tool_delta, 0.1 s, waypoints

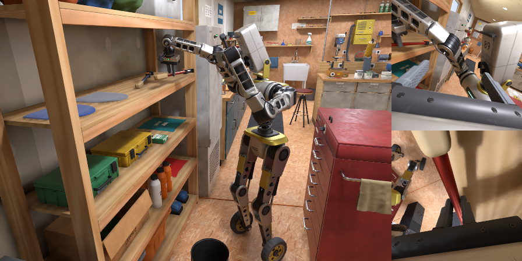R -153 218 1643, 4 94 33, -94 -7 32, 17. L 150 94 1353, 0 7 100, 99 -13 1, 110. Camera 1539, -1 34 94, 100 2 0

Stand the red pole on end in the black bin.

R488453510522506509483 L500500500
